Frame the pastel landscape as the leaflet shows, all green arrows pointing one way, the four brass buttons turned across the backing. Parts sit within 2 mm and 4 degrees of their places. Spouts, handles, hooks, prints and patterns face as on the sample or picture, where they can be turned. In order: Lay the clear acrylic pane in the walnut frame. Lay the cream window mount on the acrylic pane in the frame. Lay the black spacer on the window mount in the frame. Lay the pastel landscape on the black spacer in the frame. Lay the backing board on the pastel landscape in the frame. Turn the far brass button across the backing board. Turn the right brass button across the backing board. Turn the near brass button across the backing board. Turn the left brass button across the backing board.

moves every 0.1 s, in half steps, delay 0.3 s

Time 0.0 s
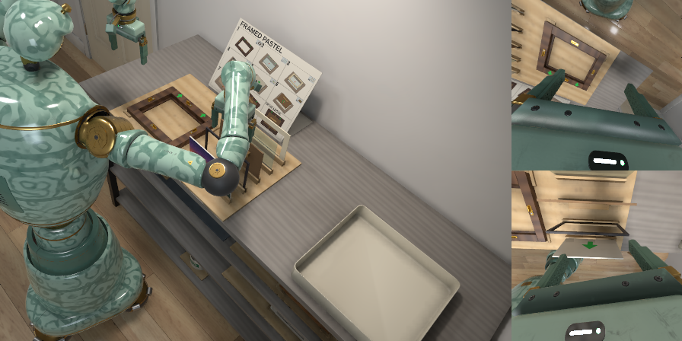C550 R511734478499600500586501450110e504702410 L425720543499600500413499550110e355666562

hold
R498492499 L499492497e498486493
R496478500e500482500 L499476497e494462483
R496462500502498501500e499472502 L497460497e492444476
R496458499e499468502 L496454499e494442476
R497462501e501470503 L500460500e496450482
R499476504e500482504 L501474503e500466489
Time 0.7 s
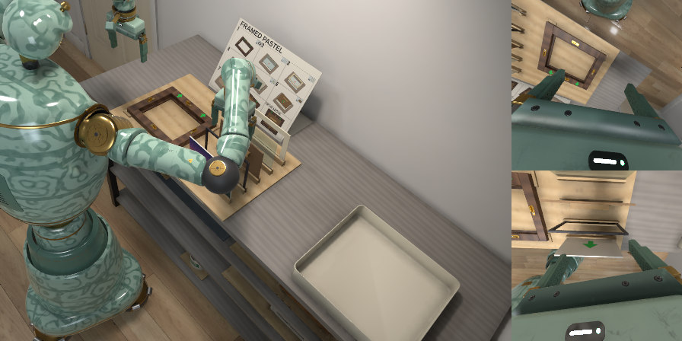C550 R511731478499600500586501450110e504700411 L425717543499600500413499550110e355662560

R501492503499500502500e502498505 L501492503e501486498
hold
R500502500
hold
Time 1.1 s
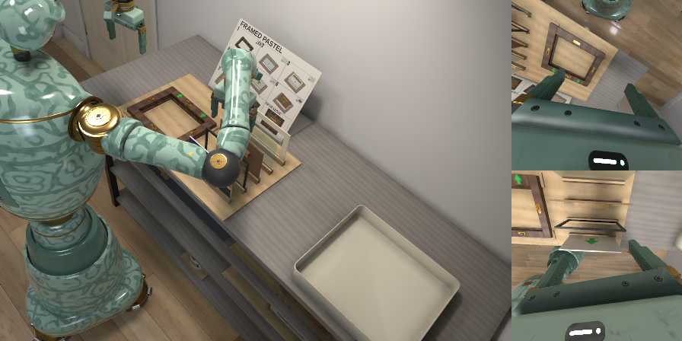C550 R511724478500600500587500450110e504694411 L425710543499600500413499550110e354652556

hold
B500499498
B500494491
B500486479
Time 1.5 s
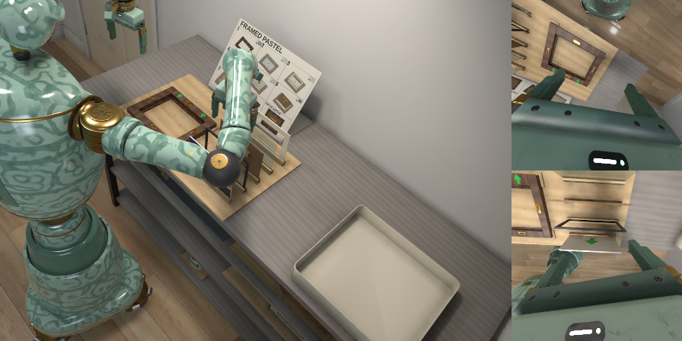C550 R511724478499600500587501450110e505695412 L425710543499600500413499550110e354652556

B501477465
B501469453
B500463443
B499458434
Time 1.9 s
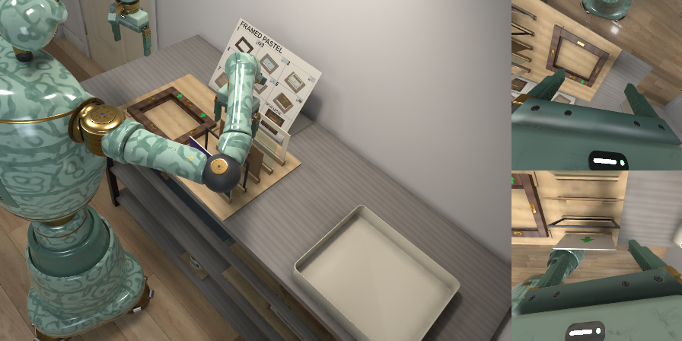C550 R515724471500600500585500447110e506695407 L431710540499600500415500553110e359652556

B499453427
B499450423
B499448421
B499449421
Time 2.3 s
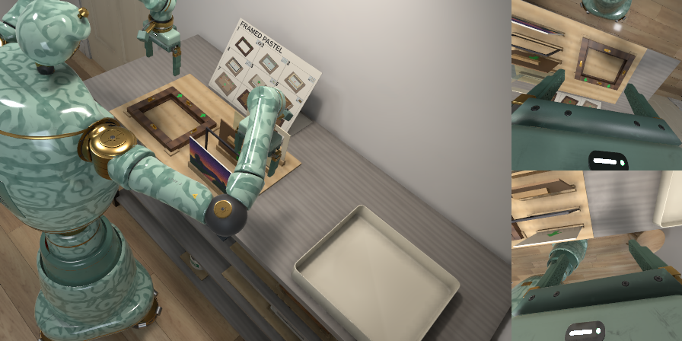C550 R529724437499600500574500433110e509695378 L459710519499600500426499567110e388652548

B499450423
B499453428
B499458435
B500464444
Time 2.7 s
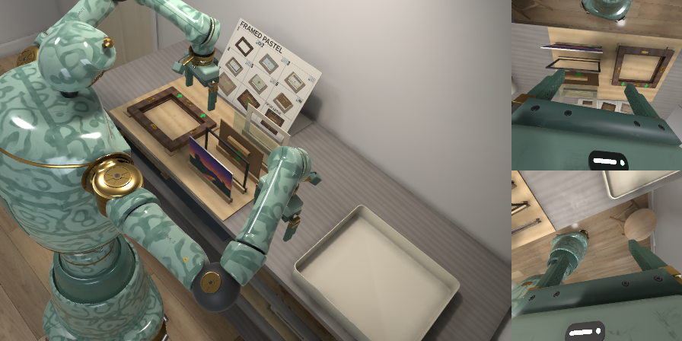C550 R539724389499600500557501418110e505695337 L489710486499600500443499582110e426652530

B500470454
B500478466
B500486479
hold
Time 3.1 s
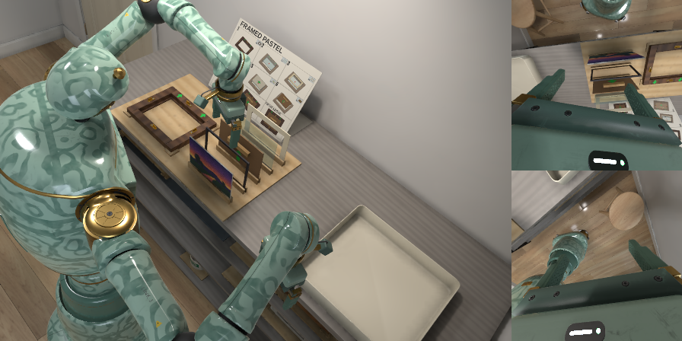C550 R538724350499600501541501409110e495695304 L507710454499600501459499591110e454652509

hold
hold
hold
hold
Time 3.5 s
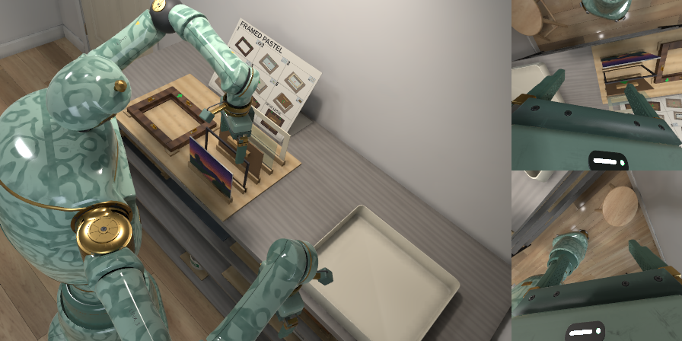C550 R537724339499600501536501407110e490695292 L510710445499600501464499593110e464651499

hold
hold
L499500504500502500460
L502508518500508500460
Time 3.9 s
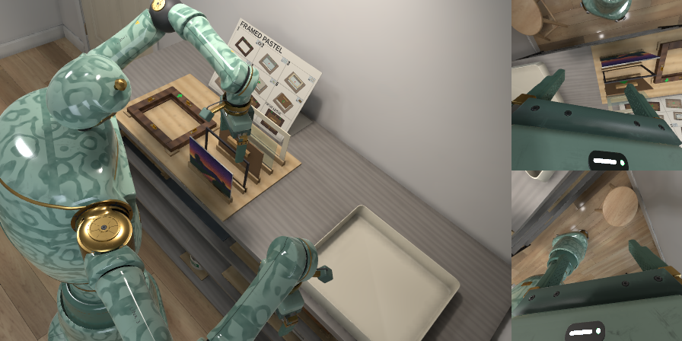C550 R537724340499600501536501407110e490695293 L510710445499600501464499593110e463652500

L506516536500516500460
L511528562500528500471
L515536580500538500500
L517544592500542500500
